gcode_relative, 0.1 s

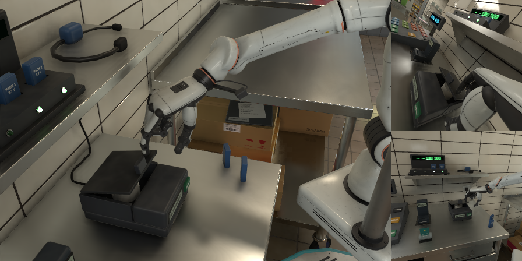R 306 569 1037, 0 29 -96, 1 96 29, 46, tips 21 20 177, 22 113 178, 9 61 105, -14 57 93, -30 55 85. Camera -429 867 1615, 73 -39 -55, -47 -88 0

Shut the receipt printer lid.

G91 G1 X-0.6 Y-1.3 Z-6.0 A-1.6 B0.1 C-0.3 S45.8
